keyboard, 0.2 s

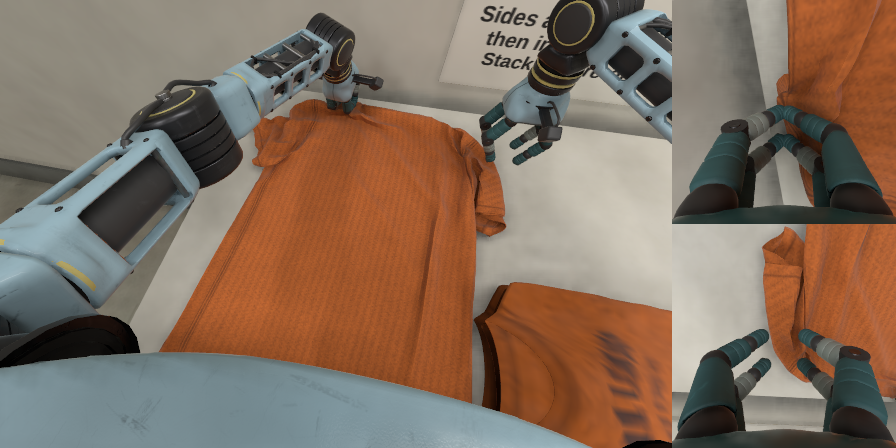R 299 411 387, 1 100 1, -99 1 13, 30, tips 19 -23 131, 19 23 131, -19 23 131, -19 -23 131. L 24 492 620, 16 88 46, -29 48 -82, 0, tips 18 5 130, 19 -5 131, -19 -5 132, -19 5 131. Base. Head 12 60. Camera 1308, 0 87 49, 100 0 0

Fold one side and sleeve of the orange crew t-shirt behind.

R> x1
